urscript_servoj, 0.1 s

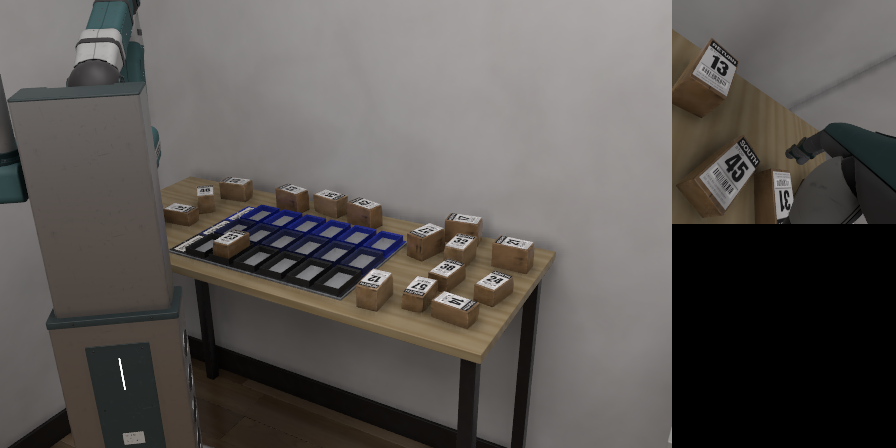R joints 4 58 131 -50 -23, 467 -27 113, 8 -25 -97, 97 25 1, 96, tips 15 -20 119, 21 109 123, 4 113 121. Torso joints 862. Base. Camera -1471 -329 851, 91 -10 -40, -12 -99 -3
servoj([0.0669, 1.0158, 2.2945, -0.8685, -0.4098])
rq_move(0)
set_thumb([0.015, -0.020, 0.119])
set_index([0.021, 0.109, 0.123])
set_middle([0.004, 0.113, 0.121])
set_torso([0.862])
set_base([0.000, 0.000, 0.0000])

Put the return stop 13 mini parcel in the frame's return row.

servoj([-0.0970, 1.0215, 2.2277, -0.8200, -0.4655])
set_thumb([0.015, -0.019, 0.120])
set_index([0.021, 0.113, 0.120])
